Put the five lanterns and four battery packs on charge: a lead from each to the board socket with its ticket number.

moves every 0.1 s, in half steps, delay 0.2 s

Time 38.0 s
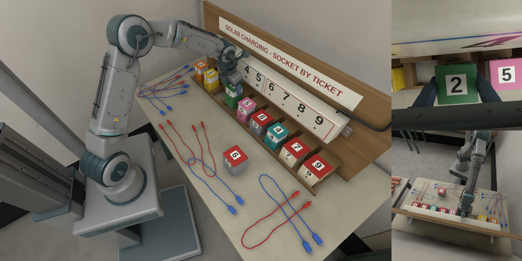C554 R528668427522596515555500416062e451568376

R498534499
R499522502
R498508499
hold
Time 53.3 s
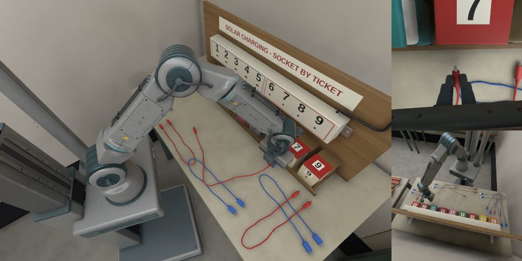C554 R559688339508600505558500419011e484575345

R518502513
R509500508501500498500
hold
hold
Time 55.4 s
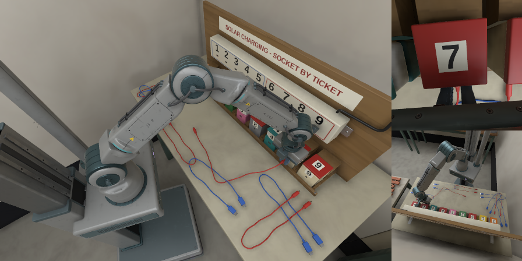C554 R569688343508600505555499416011e490583347

hold
hold
R498498499
R497484498
R493470493
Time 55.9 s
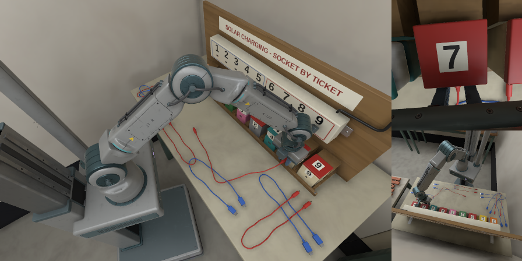C554 R569688343509600505555499416022e490582347

R474458474500504500500
R459458453499514502500
R478474430500538500500
R508496415500562500508e511508490
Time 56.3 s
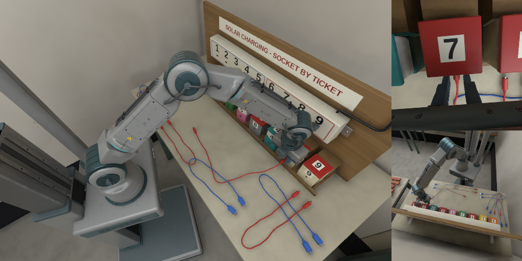C554 R567682341509599505554499416022e487578345

R528510407501574503500e528528494
R530510408500574500500
R530510408500574500500
R530510408500576500500
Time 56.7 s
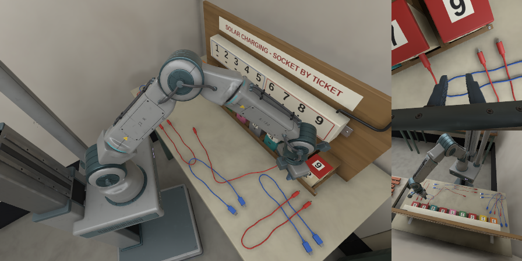C554 R566680324509600502517500402030e487577343

R530510408500576500500
R529510409500576500500
R530510408500574500500
R530510410498574499500
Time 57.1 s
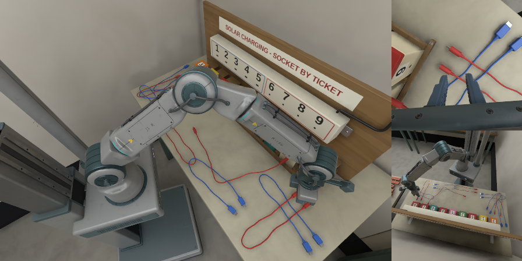C554 R572682304509600497463501407030e494585338

R528514414498570499500
R525520423500562500500e533562459
R517530447500540500500e525554471
R509534475500518500500
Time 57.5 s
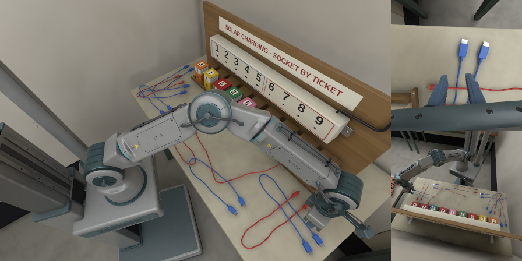C554 R578684285506600493420500440030e502597330

R503520492
R501506498
hold
hold
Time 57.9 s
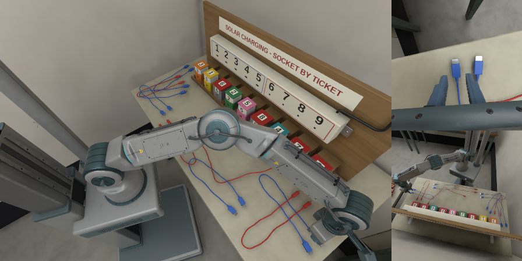C554 R581690278504600492410500456030e506606326

hold
R501514498
R502528497
R502534497
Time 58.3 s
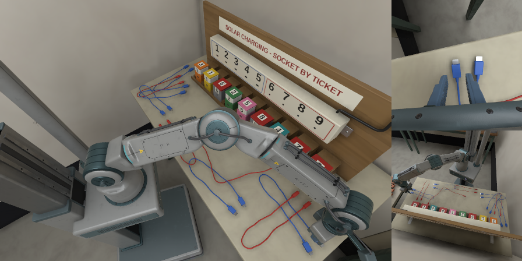C554 R581690278504600492410500456030e506606326

R502532497
R502522497
R501510498498498499469
R498502499
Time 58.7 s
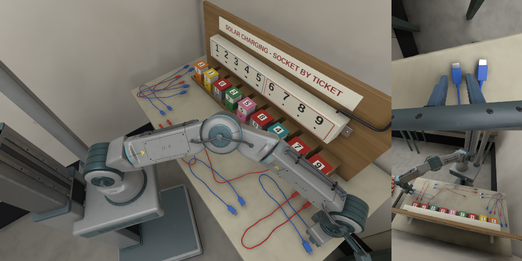C554 R581696277504600492410500456030e507609325

hold
hold
R500498500
R498484503
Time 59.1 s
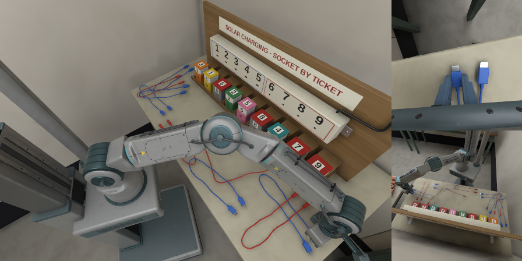C554 R581698277505600491411500455016e508610325

R494468510500496500500
R476466534500478500500
R458474563502458501500
R446482586502444501500
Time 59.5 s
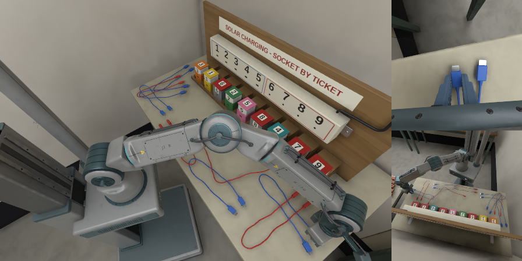C554 R581695278505600492411500454016e507607326

R440490595500438500500e452426557
R436494597500434500500e450430553
R436494597499434502500
R436494597499434502500
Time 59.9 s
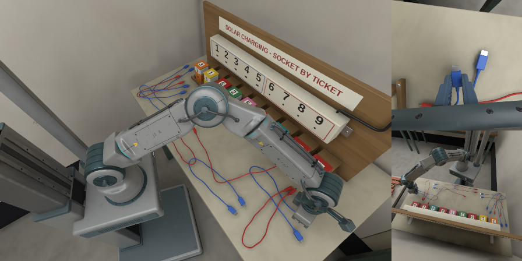C554 R570691294508600494434501425016e498591337

R438494598502434501500
R438492598502434501500
R439494596500434500500
R443494599500434500500
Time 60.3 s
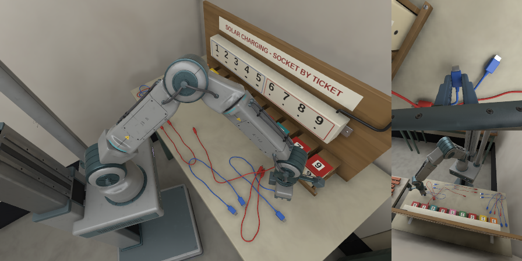C554 R557690315510599498477500403016e487578344

R452494602499436502500
R478494607499442502500
R503496608502448501500e489506533
R521498594502462501500e503518533
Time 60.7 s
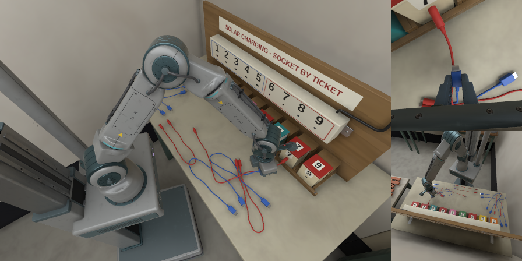C554 R545688336510599502526499403016e477569347

R528500572500476500500
R531500545500488500500
R527502524
R517500511
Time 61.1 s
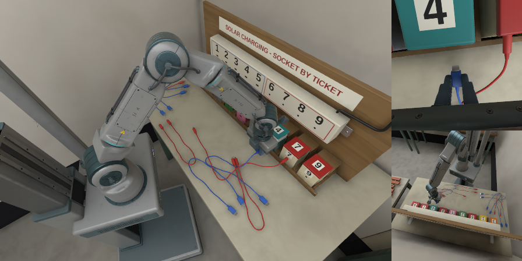C554 R548688356508600504553499415016e477571354

R507500504
hold
R503500499
hold
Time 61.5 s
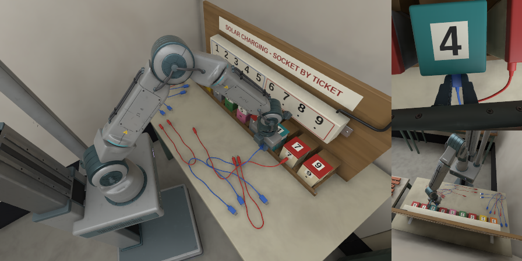C554 R552688360508600505554500416016e479574355

hold
R503500502
R510500506
R512500510
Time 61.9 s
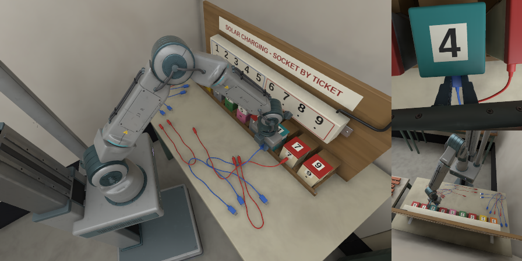C554 R552688360508600505554500416016e479574355

R512500510
R515500510
R515500510
R517500511
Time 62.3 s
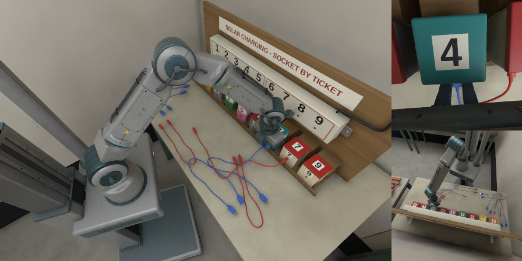C554 R554688361508600505554500416016e480576356

R519500512
hold
hold
R505500503
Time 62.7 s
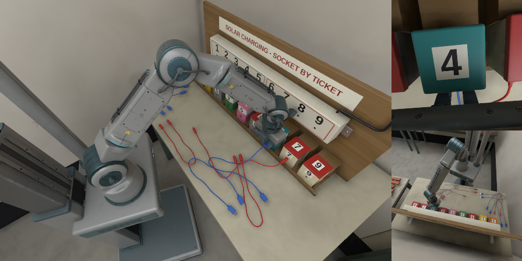C554 R556688362507600504554500416016e481578357

R497500501
R498498499
R500498500501500498511
hold
